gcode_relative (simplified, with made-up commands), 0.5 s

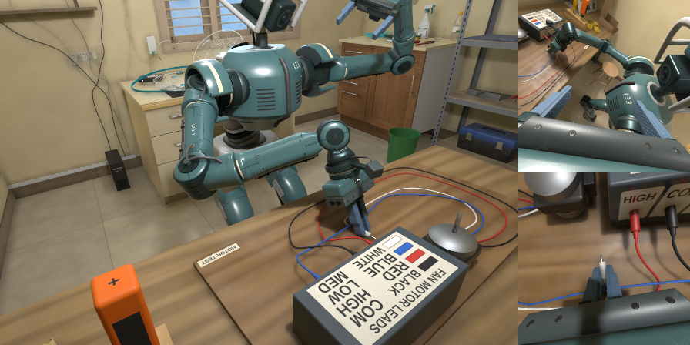R 563 -137 29, 43 6 -90, 14 -99 0, 10. L 243 183 384, -1 -83 -56, -93 -20 31, 110. Base. Camera 867 -602 460, -72 49 -49, 58 81 -4

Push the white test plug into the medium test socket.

T1 G91 G1 X1.8 Y-15.0 Z54.9 A-0.2 B0.0 C-0.2 S0.0
